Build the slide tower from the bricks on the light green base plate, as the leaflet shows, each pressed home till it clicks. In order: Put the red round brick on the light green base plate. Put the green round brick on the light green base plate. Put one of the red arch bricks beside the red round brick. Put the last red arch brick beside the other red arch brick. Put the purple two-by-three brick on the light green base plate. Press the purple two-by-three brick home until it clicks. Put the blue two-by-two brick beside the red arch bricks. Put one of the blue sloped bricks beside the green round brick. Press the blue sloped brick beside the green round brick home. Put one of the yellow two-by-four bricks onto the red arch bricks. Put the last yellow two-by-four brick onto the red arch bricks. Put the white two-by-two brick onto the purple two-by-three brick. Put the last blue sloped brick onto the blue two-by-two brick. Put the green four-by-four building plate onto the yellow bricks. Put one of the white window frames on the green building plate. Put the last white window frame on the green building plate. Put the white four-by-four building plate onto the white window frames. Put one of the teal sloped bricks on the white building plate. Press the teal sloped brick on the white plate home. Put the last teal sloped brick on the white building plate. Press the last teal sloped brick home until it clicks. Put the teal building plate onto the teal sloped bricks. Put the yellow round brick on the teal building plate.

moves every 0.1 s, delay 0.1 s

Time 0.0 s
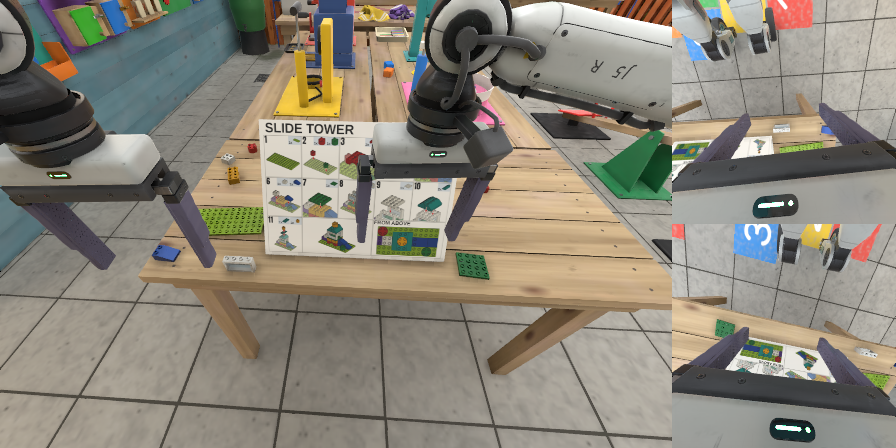C547 R527582318500600500400500498128e596526293 L439578302500600500400500497128e385492253 E499547

hold
R500495500
R500486500
R500482500
R500484500
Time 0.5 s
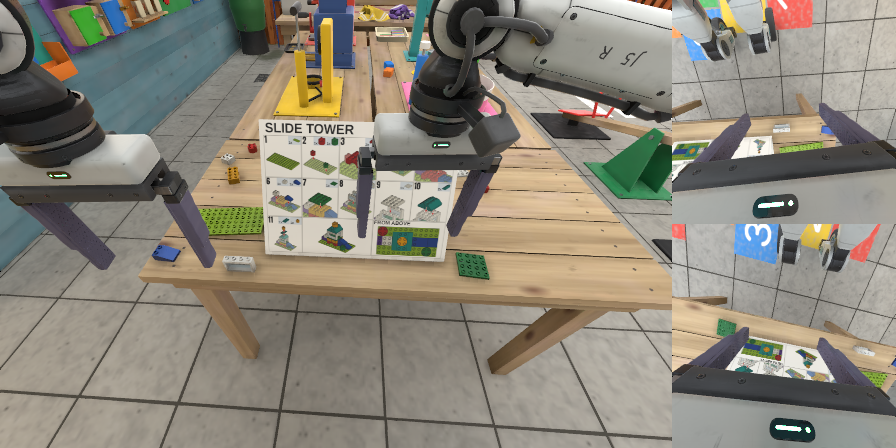C547 R527579318500600500400500498128e596525292 L439578302500600500400500497128e385492253 E499547

R500490500
hold
hold
hold
R500497500 L500498500
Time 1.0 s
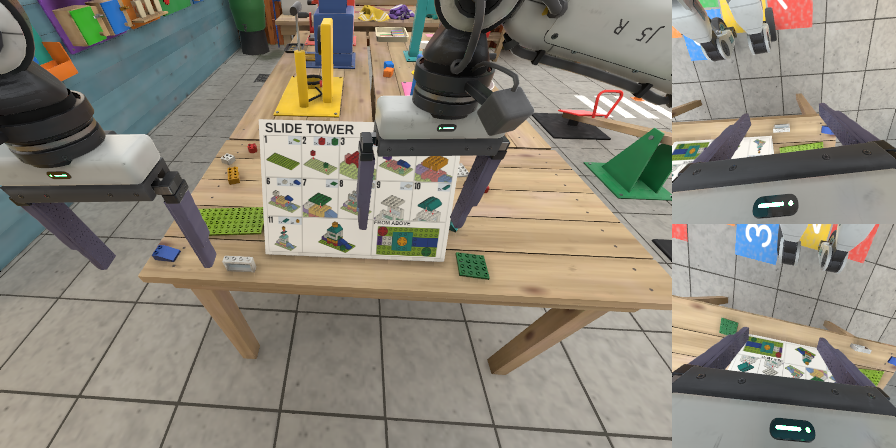C547 R527575318500600500400500498128e596523292 L439578302500600500400500497128e385492253 E499547

R500491500e500491500 L500491500e500491500
R500484500e500482500 L500483500e500482500
R500478500e500477500 L500477500e500478500
R500474500e499476500 L500474500e500478499
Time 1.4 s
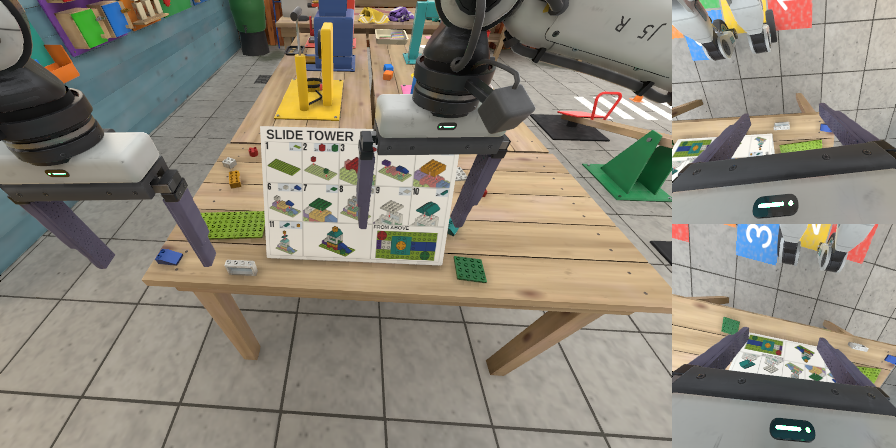C547 R527575318500600500400500498128e595524292 L439578302500600500400500497128e385493253 E499547

R500475500e499477500 L500475500e500478499
R500478500e500479500 L500479500e500479500
R500480500e500480500 L500480500e500479500
R500480500e500480500 L500480500e500479500
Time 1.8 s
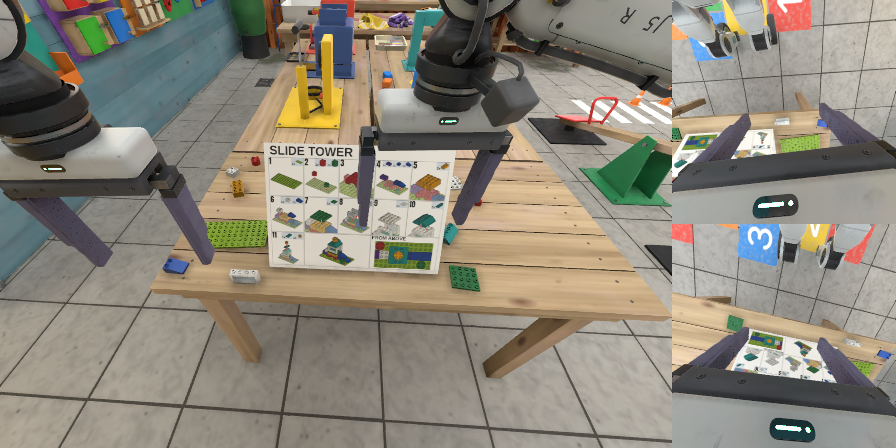C547 R527573318500600500400500498128e595523292 L439576302500600500400500497128e385493253 E499547

R500482500e500481500 L500482500e500480501
R500488500e501484500 L500488500e500482502
R500495500 L500495500
hold
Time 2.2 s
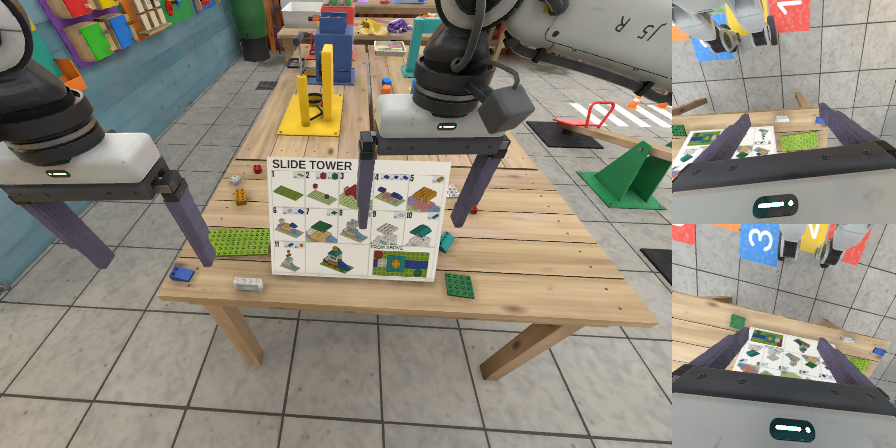C547 R527575318500600500400500498128e596523292 L439578302500600500400500497128e385493253 E499547

hold
hold
hold
B501500500
B507500500
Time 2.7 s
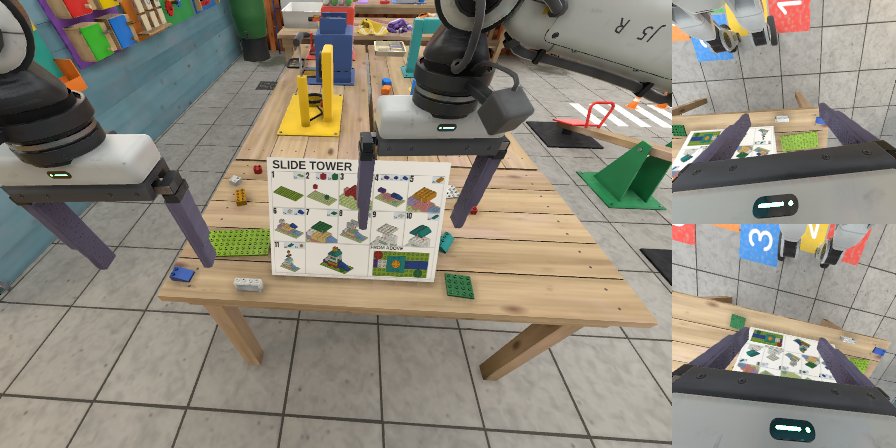C547 R527575318500600500400500498128e596523292 L439578302500600500400500497128e385492253 E499547

B517500500
B529500500
B540500499
B549500499
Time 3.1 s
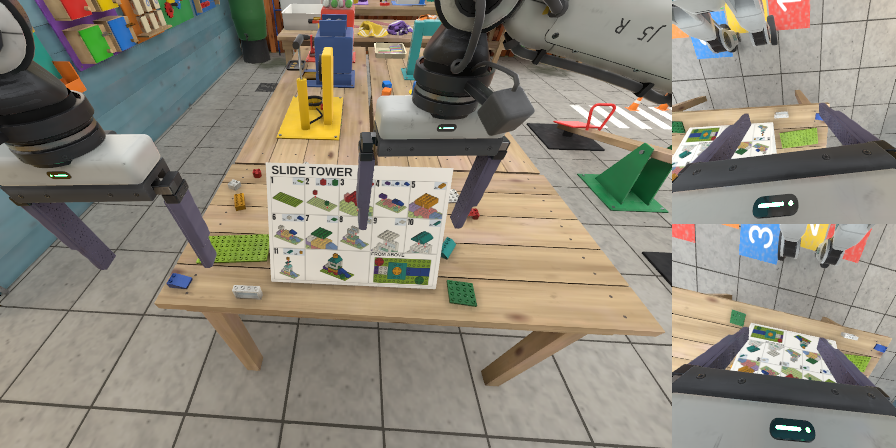C547 R527575318500600500400500498128e596523293 L439578303500600500400500497128e385492254 E499547

B556500499
B561500499
B564500499
B565500499
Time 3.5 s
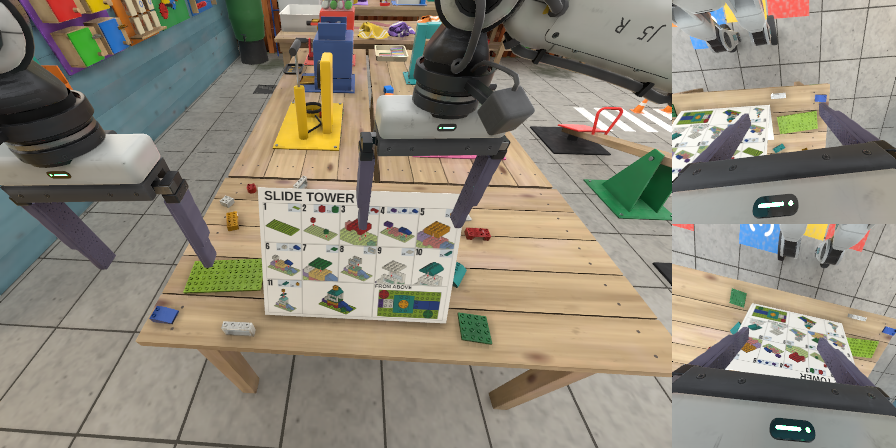C547 R527575318500600500400500498128e596523292 L439578302500600500400500497128e385492253 E499547

B563500499
B560500499
B555500499
B547500500
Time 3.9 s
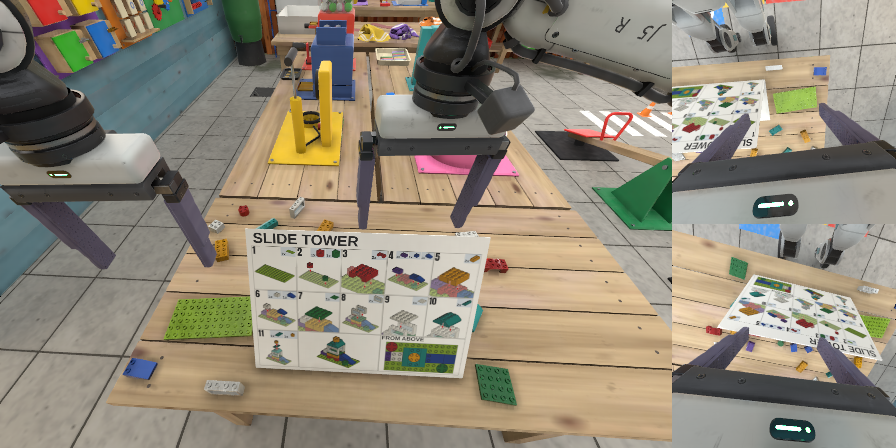C547 R527575318500600500400500498128e596523292 L439578302500600500400500497128e385492253 E499547

B538500500
B528500500
B517500499
B506500500
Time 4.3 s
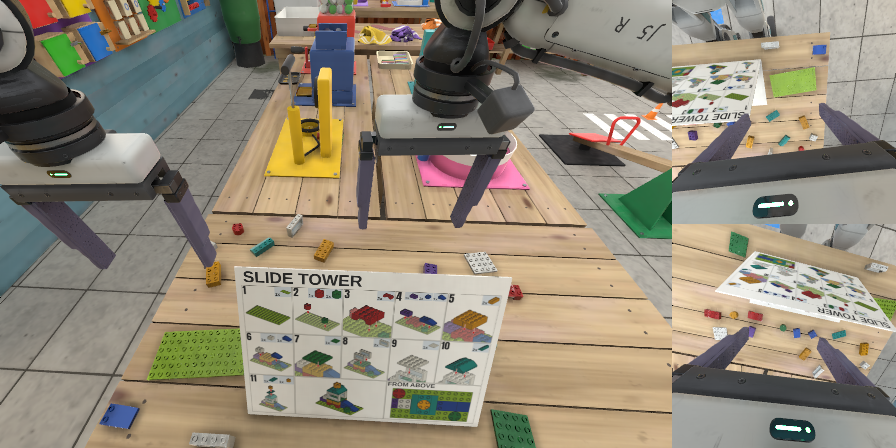C547 R527575318500600500400500498128e596523292 L439578302500600500400500497128e385492253 E499547

hold
hold
hold
hold
